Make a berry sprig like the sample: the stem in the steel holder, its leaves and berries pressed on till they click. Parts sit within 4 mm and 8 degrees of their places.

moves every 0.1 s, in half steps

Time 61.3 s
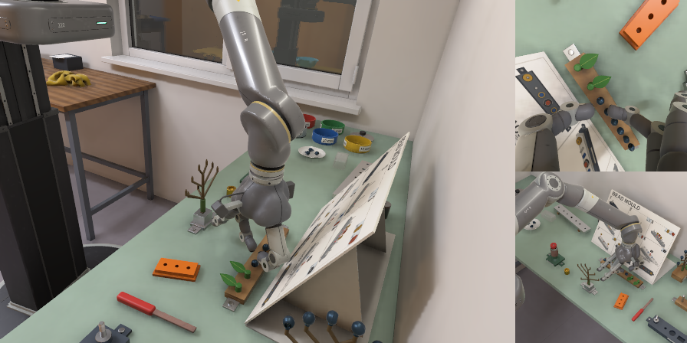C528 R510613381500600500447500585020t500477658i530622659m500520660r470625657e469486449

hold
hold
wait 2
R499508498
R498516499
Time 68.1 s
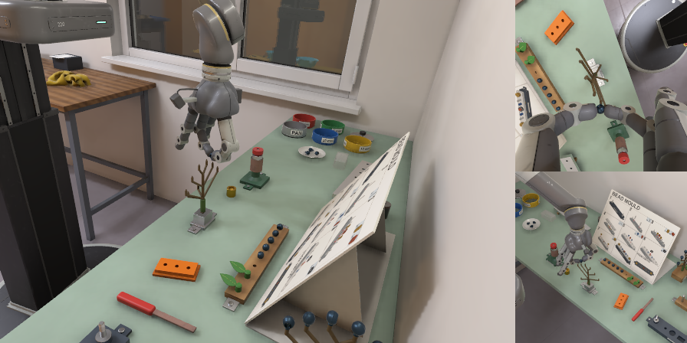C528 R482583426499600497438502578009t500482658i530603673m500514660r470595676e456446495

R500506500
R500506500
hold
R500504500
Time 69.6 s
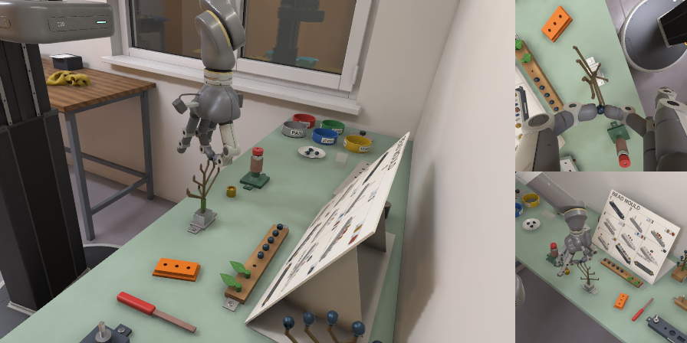C528 R483586427499600497438502578009t500482657i530603673m500514660r470595676e457448495

R500502500t500502500i500503499m500497499
Rt500501500i500501500m500499500
R500500500t500498500m500501500
R500498500t500497500m500503500
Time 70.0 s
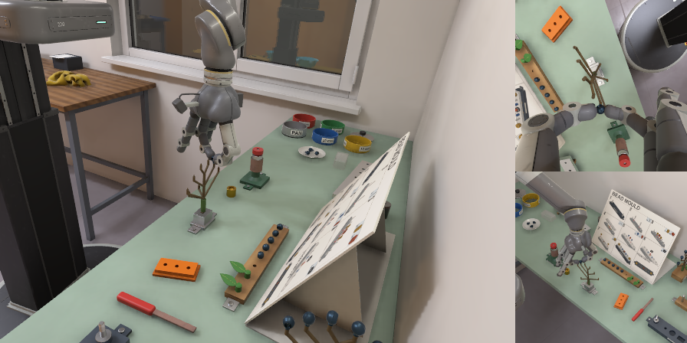C528 R483586427499600497438502578011t500481657i530604673m500515660r470595676e456447495

R500488500t500496500m500504500
R502478499i500502499m500504500r500502499
R512470489i500509494m500503500r500513493
R524466475i500516489m500502500r500520489
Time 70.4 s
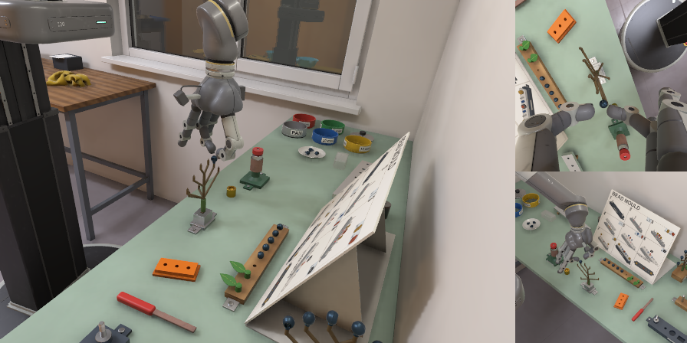C528 R484582426499600497438502578018t500478657i530605672m500519660r470598674e455445495

R547464459t500500501i500511492r500520488
R564468444502502499500i500509493r500516489
R573482433t500500501i500509493r500510492e528530449
R575500431i500508493r500507494
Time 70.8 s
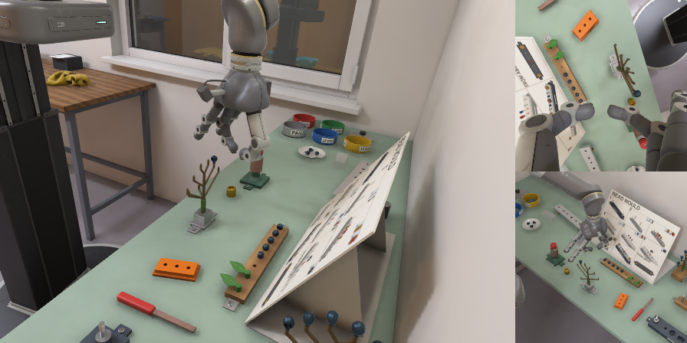C528 R499575413499600498438501579020t500477658i530621660m500520660r470621660e459447486

R572518434
R568532437501500498500i500503497
R558550437i500505496r500501499
R546566440501500498500
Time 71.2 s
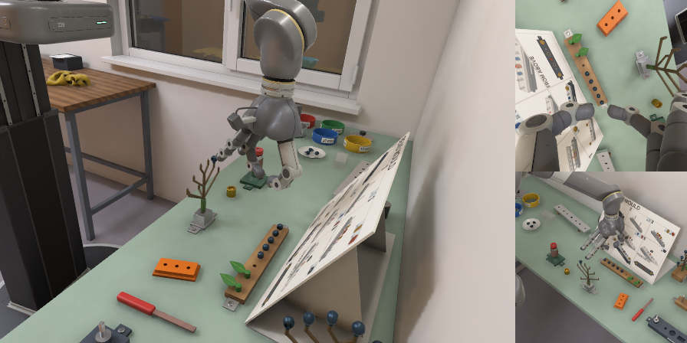C528 R513584399499600499438500579020t500477658i530623659m500520660r470624657e466460471

R532580448
R519588454i500501499
R502594462
R490594470501502496500
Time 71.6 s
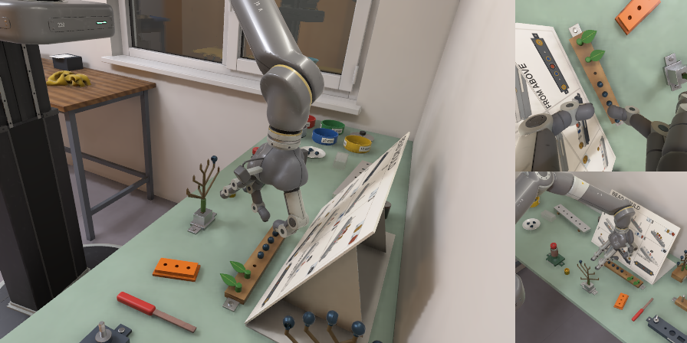C528 R516603389499600499438500579020t500477658i530625657m500520660r470624657e470477458

R482584478
R480570487499500498500
R486550493
R493532498
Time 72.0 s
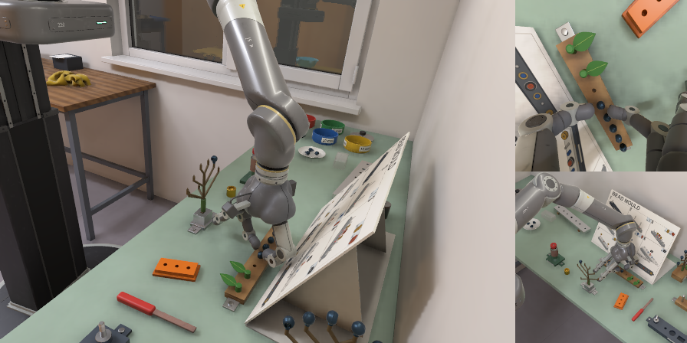C528 R513617386500600500439500579020t500477658i530625657m500520660r470624657e469488453

R498518499
R498512501
hold
hold
hold
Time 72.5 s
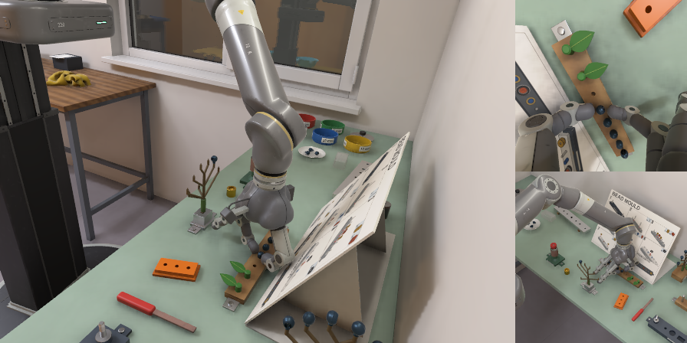C528 R512619386500600500439500579020t500477658i530625657m500520660r470624657e469490452

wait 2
Rt500505500m500495500
hold
Rt500505500m500495500
Rt500504500m500496500
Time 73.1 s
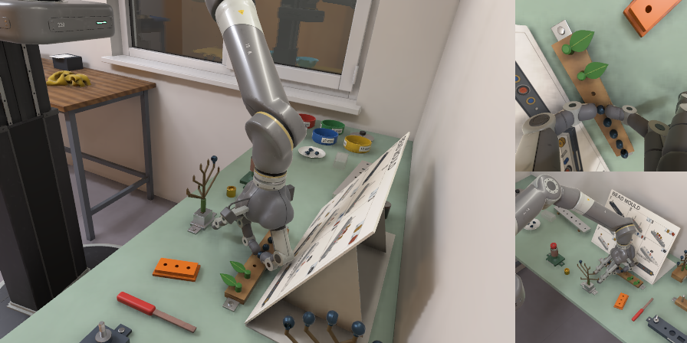C528 R512619386500600500439500579011t500482658i530625657m500516660r470624657e469490452

Rt500499499i500499501m500499499
Rt500501498i500496504m500496497r500496504
Ri500493506m500495497r500493506
Ri500492507r500493506
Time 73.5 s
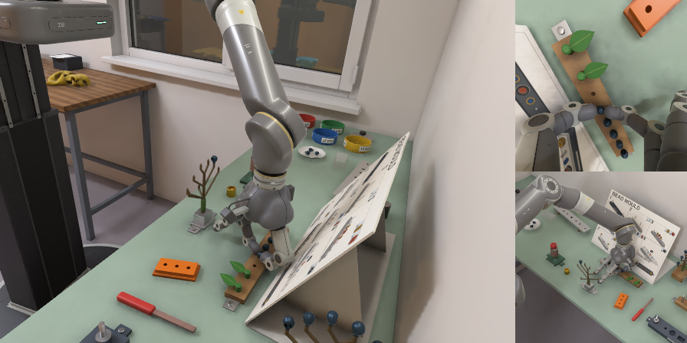C528 R512619386500600500439500579010t500481657i530619662m500515659r470620661e469490452

R500494500t500503499i500489508m500495499r500492506
R500482500i500492506r500492506
R503468503i500494504r500492506
R506454507t500504499i500493504m500495498r500492505
